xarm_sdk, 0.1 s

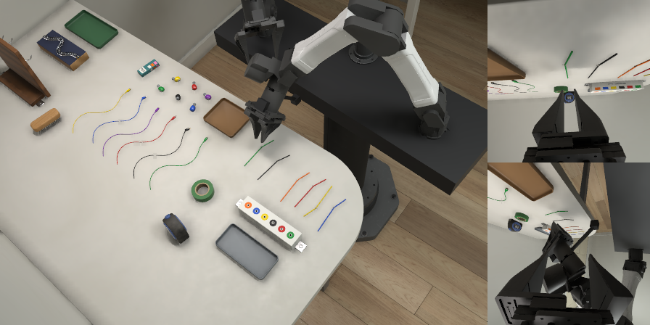R 218 -152 181, 48 67 -56, -84 55 -6, 75. L 358 -45 59, 76 4 -64, -7 100 -3, 19. Camera 839 561 1190, -29 -44 -85, -69 71 -13
right.set_servo_cartesian([218.0, -151.9, 180.8, -173.7, 55.5, -117.9])
right.set_gripper_position(850)
left.set_servo_cartesian([358.3, -44.5, 58.7, -177.3, 49.8, -173.7])
left.set_gripper_position(220)

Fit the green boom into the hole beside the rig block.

left.set_servo_cartesian([357.2, -43.5, 52.0, -178.5, 49.5, -174.7])
